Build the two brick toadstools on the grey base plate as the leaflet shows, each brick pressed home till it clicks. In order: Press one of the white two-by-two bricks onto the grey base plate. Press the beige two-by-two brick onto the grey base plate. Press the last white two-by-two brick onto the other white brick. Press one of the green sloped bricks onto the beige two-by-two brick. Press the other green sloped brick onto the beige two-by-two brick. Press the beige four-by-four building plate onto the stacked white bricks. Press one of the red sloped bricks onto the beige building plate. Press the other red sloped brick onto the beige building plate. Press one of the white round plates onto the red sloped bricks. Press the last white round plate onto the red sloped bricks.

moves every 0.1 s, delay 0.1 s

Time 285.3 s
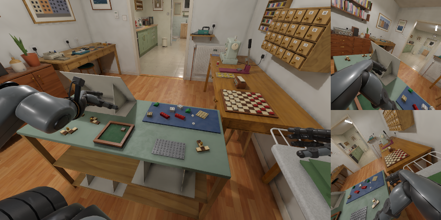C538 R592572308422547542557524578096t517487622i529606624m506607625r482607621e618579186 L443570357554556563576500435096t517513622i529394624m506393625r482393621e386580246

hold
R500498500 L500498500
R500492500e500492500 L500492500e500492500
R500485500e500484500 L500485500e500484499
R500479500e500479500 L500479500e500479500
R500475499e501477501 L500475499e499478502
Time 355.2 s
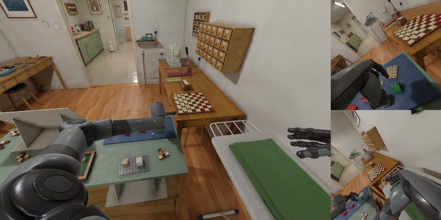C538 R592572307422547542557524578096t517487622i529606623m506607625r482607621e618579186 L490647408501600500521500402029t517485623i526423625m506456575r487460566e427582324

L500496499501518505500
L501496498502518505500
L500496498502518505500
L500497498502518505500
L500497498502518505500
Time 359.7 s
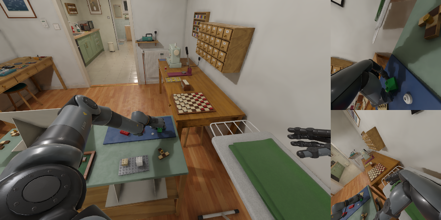C538 R592572307422547542557524578096t517487622i529606624m506607625r482607621e618579186 L491662414508587549401511497018t517478623i525432625m506456575r487460566e433564332

Lt501490498i499510497m500500499r500500499
Lt502479494i498520492m500500497r500500497
Lt504470490i498529487
Lm500500497r500500497
Lt506471490i498529487m500500497r500500497
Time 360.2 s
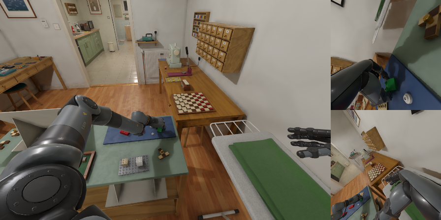C538 R592572307422547542557524578096t517487622i529606624m506607625r482607621e618579186 L491662414508587549401511497013t514475623i525435624m506456572r487460564e433564332

Lm500500497r500500497
Lm500500497r500500497
hold
L500498500m500500497r500499497
L500489500
L499480499
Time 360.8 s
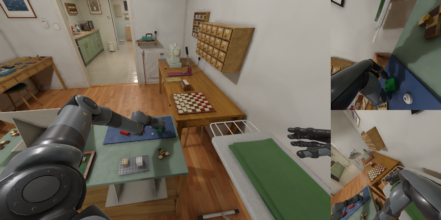C538 R592572307422547542557524578096t517487622i529606624m506607625r482607621e618579186 L491662414508587549401511497013t514475623i525435624m506456568r487460559e433564332

L497478496500496500500t508471490m500500497r500499499
L496480492500491500500
L497484490500491500500
L496488491500492500500m500499499r500499499
L495492493500493500500
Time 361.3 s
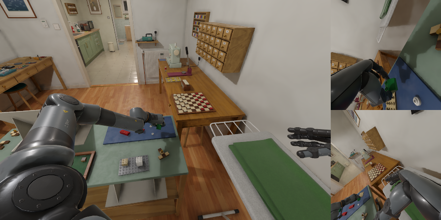C537 R592572308422547542557524578096t517487622i529606623m506607625r482607621e618579186 L490652411503587550401511487013t515475623i525435624m506456564r487458557e421561327

L494492495500493500500
L495492495501493500500
L494494492501491500500
L491494486500487500500
L487493481500483500500
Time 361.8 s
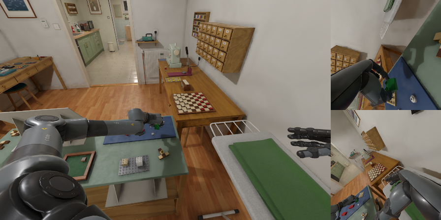C538 R592572307422547542557524578096t517487622i529606624m506607625r482607621e618579186 L486648406495587550404511473013t515475623i525435624m506455563r486457557e410573316

L485494479500481500500
L486495478501481500500
L486497479501481500500
L486498479500481500500
L486498478500481500500
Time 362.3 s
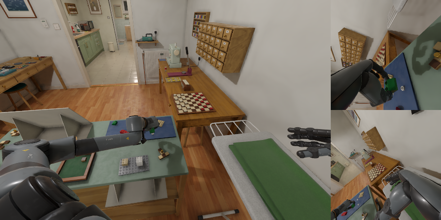C538 R592572307422547542557524578096t517487622i529606623m506607625r482607621e618579186 L478645395479586546419511442013t515475623i525435624m506455563r486457557e402584303

L486499478500481500500
L486499478500481500500t509471490
L487499478500482501500
L487499478499482501500
L486499478499481501500
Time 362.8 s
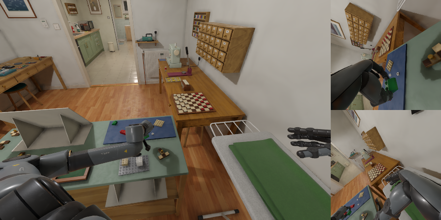C538 R592572307422547542557524578096t517487622i529606624m506607625r482607621e618579186 L469644383465586536445512418014t517475623i525435624m506455563r486457557e399590294

L486500478499481501500
L486500478499481501500
L487499479500482500500
L487499479500482500500e503509494
L486500478499481501500e504509495
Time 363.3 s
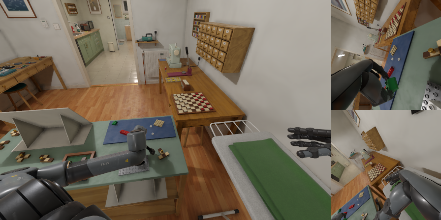C538 R592572307422547542557524578096t517487622i529606624m506607625r482607621e618579186 L460643371455586522477512403014t518475623i525435624m506455563r486457557e400596288

L486501478499481501500e506511494
L486502479499481501500t505470489e506512493
L487504479499482501500e507512493
L487507479499482500500e508513492
L488512481499482500500e509513492
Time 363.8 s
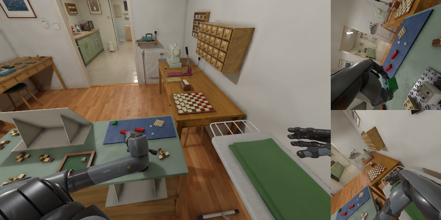C538 R592572307422547542557524578096t517487622i529606623m506607625r482607621e618579186 L451643359450586505513513402014t517475623i525435624m506455563r486457557e402601283

L491517486499484501500
L495519491499488501500
L497520496499493500500
L499517499
L500509500
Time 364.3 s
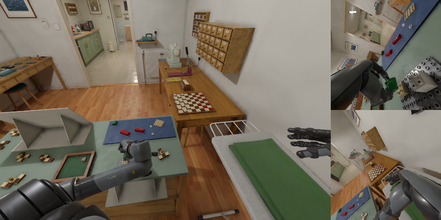C538 R592572307422547542557524578096t517487622i529606624m506607625r482607621e618579186 L446652351450586491537512408014t517475623i525435624m506455563r486457557e406608280

L501502500
hold
L500500500
L500501500
L500505499501500500500
L500509499
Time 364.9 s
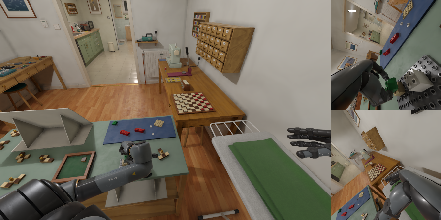C538 R592572307422547542557524578096t517487622i529606623m506607625r482607621e618579186 L447655351450586491537512408014t517475623i525435624m506455563r486457557e407608279

L500509499
L500507499
L501503500
L501501501
L500501502
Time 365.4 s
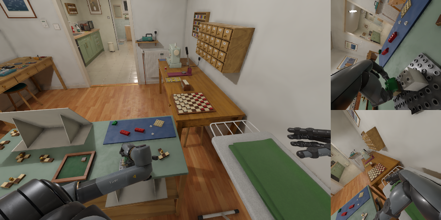C538 R592572307422547542557524578096t517487622i529606624m506607625r482607621e618579186 L447658351450586492537512408014t517475623i525435624m506455563r486457557e407609279

L498501502
L497501500
L497501498
L499501497
L501501497
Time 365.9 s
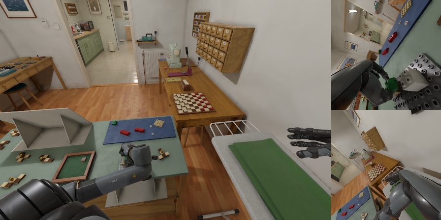C538 R592572307422547542557524578096t517487622i529606624m506607625r482607621e618579186 L446658351450586492537512408014t516475623i525435624m506455563r486457557e407609279

L503501499
L503501501
L500502501
L498504501
L498506500
